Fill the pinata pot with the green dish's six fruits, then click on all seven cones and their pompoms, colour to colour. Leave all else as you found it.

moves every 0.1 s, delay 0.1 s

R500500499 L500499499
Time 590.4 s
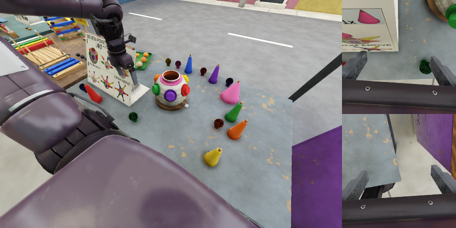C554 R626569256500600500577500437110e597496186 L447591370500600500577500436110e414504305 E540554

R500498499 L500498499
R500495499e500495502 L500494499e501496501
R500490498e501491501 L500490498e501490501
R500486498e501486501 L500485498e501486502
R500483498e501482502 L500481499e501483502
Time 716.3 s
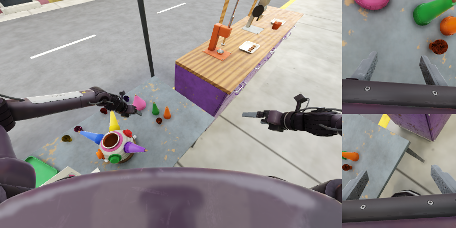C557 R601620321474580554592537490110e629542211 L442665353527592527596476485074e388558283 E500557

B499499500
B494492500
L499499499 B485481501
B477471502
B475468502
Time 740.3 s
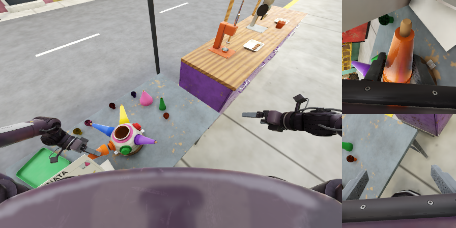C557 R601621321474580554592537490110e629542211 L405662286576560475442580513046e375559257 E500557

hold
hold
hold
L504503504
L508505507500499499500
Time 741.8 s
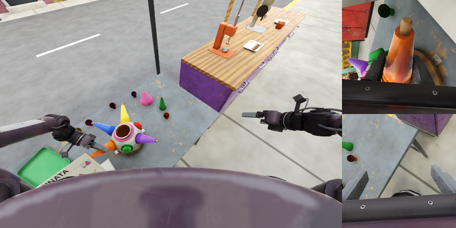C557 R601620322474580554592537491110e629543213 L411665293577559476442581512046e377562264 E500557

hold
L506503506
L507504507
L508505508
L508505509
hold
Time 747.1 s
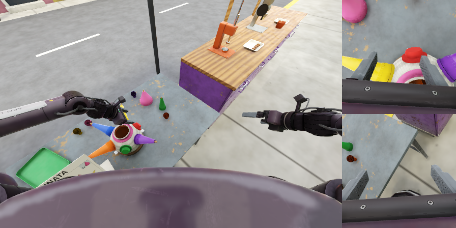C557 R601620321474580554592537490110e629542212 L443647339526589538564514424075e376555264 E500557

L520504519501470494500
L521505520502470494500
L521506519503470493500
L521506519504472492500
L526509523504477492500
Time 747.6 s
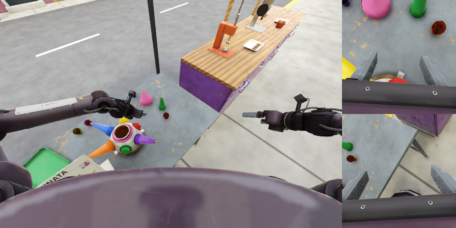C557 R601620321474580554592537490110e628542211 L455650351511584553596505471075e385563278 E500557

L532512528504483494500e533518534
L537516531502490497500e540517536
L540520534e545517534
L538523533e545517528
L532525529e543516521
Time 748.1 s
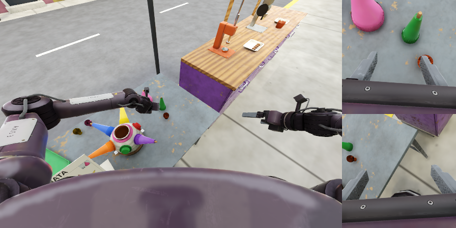C557 R601620321474580554592537490110e628542211 L475661369506582557599500489075e407573296 E500557

L522524522e535514514
L513522516e527512508
L505513508
L500504502
hold
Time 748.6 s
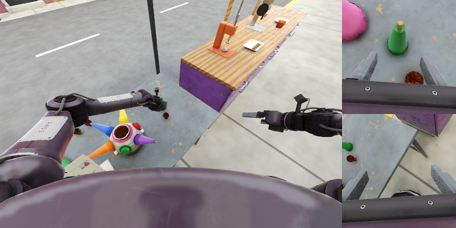C557 R601620321474580554592537490110e628542211 L482670377506582557599500488075e418578300 E500557

hold
hold
L499499499
hold
L498499498
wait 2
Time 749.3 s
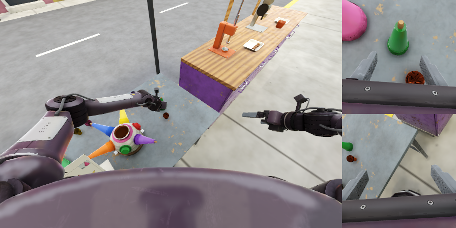C557 R601620321474580554592537490110e628542211 L482670377507582557599500488075e418578300 E500557

L499499499
hold
L500504504
L500513514501500499500
L501520520
L502520521
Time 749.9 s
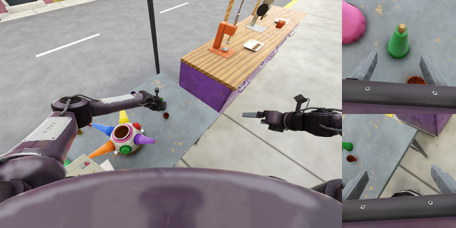C557 R601620321474580554592537490110e628542211 L482675382507582557599500488075e424581301 E500557

L502517518
L501513514
L500509511
L500507508
L500504505500500500496
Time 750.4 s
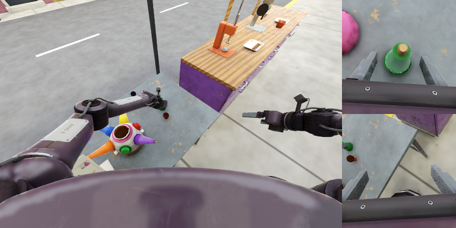C557 R601620321474580554592537490110e628542211 L483683390507582557599500488075e435585301 E500557

L499501502
hold
hold
L499499498500500500496
hold
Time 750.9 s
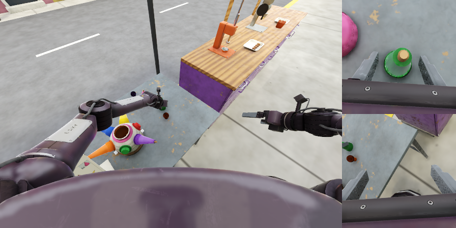C557 R601620321474580554592537490110e628542211 L483684391507582557599500488066e436586301 E500557

L499499499500500500496
hold
L499499499500500500496
hold
L499499499500500500496
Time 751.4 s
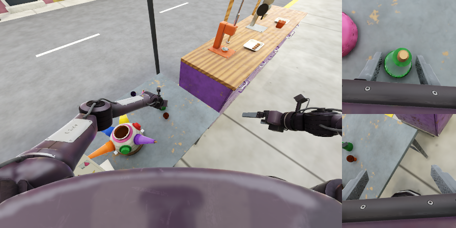C557 R601620321474580554592537490110e628542211 L483684391507582557599500488058e436586301 E500557

hold
L499499498501500500496
hold
L499499499500499500496
hold
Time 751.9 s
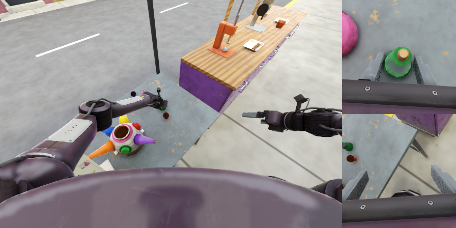C557 R601620321474580554592537490110e628542211 L483684391507582557599500488046e436586301 E500557

L499499499500500500496
hold
L498499498500500500496
hold
L499499499500500500496
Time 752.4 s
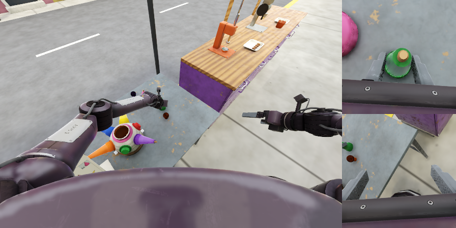C557 R601620321474580554592537490110e628542211 L483684391507582557599500488044e436586301 E500557

hold
hold
L499484499e493490504
L499472498e486484506
L499479499
L499493499
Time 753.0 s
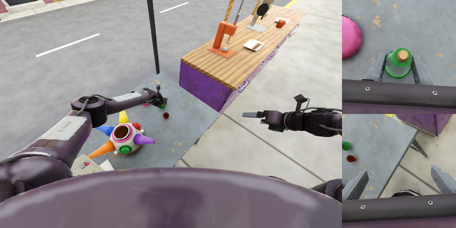C557 R601620321474580554592537490110e628542211 L483676391506582557599500488044e432581303 E500557

hold
hold
B500498503
B499491511
B498481522
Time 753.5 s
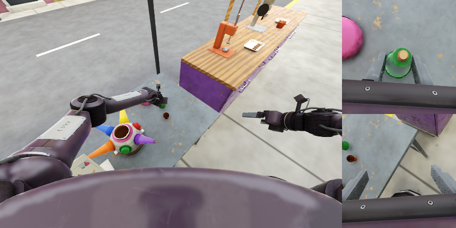C557 R601620321474580554592537490110e629542211 L484676391507582557599500488044e433581303 E500557

L501498498 B498471533
B498463542
B497456550
B497451556
B498448561
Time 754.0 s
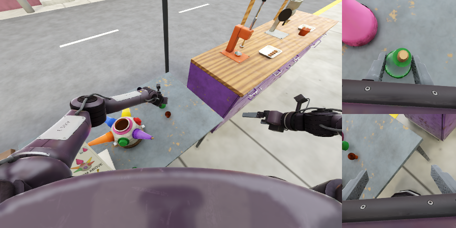C557 R601620321474580554592537490110e628542211 L484676391506582557599500488044e432581303 E500557

B498446563
B498446562
B498448560
B498452556
B498458549
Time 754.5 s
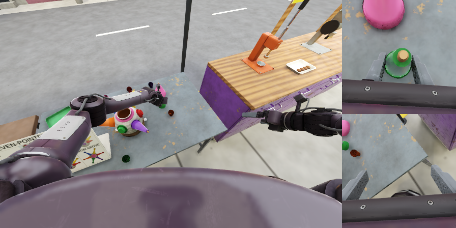C557 R600620321474580554592537490110e625542209 L483676391506582557599500488044e431581305 E500557

B498465541
B498473531
B498483521
B499493509
hold
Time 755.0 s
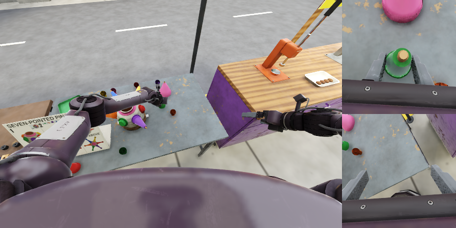C557 R600620321474580554592537490110e627542211 L482676391506582557599500488044e430581303 E500557

hold
hold
hold
hold
L500499499
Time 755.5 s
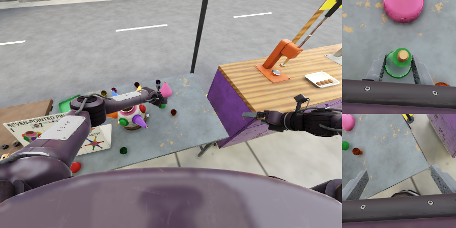C557 R601620321474580554592537490110e628542211 L483676391507582557599500488044e432581303 E500557

hold
hold
hold
L497476495
L493454490
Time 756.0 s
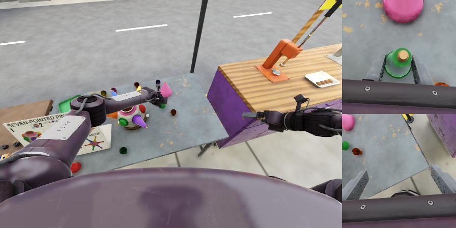C557 R601620321474580554592537490110e628542211 L483672390507582557599500488044e429580303 E500557

L485446483e461474498
L478450474e458474493
L471457468500502501500
L468465465500505503500
L472475469501514508500
